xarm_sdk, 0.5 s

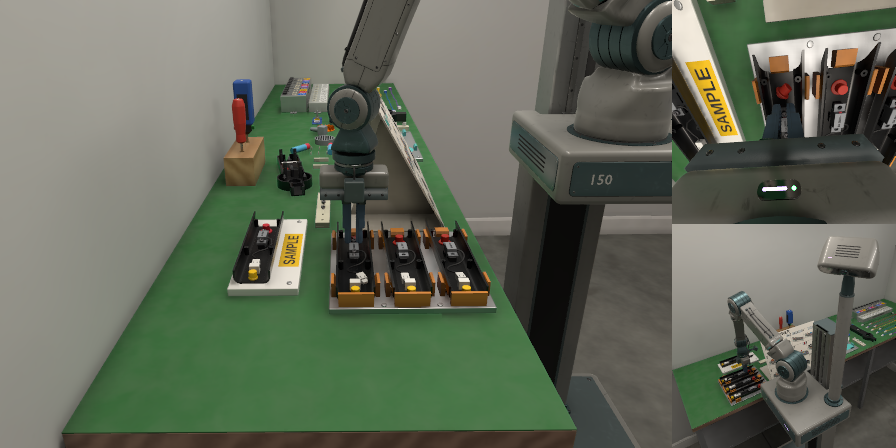R 133 -453 45, 0 0 -100, -1 100 0, 8. Base. Camera 995 -457 446, -91 -3 -40, -2 100 -1
arm.set_servo_cartesian([132.6, -453.0, 44.6, -179.8, 0.0, -179.3])
arm.set_gripper_position(62)
base.move(0.0, 0.0, 0.0)

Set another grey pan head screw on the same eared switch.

arm.set_servo_cartesian([132.8, -453.1, 43.4, -179.7, -0.1, -179.3])
arm.set_gripper_position(177)
